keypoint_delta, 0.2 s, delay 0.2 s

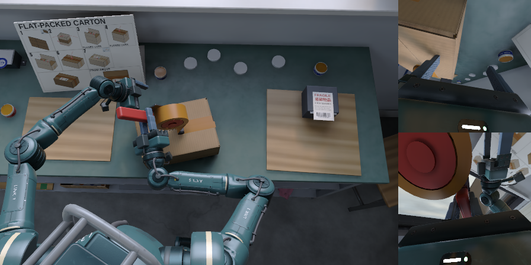R -167 973 371, -22 -2 98, -75 65 -15, 22. L -191 1136 482, 56 82 11, -20 1 98, 110. Base. Camera 1265, 0 95 30, 100 0 0

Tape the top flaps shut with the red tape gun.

R450540491480515496520495504 L501505499497499506499502497 B500500500
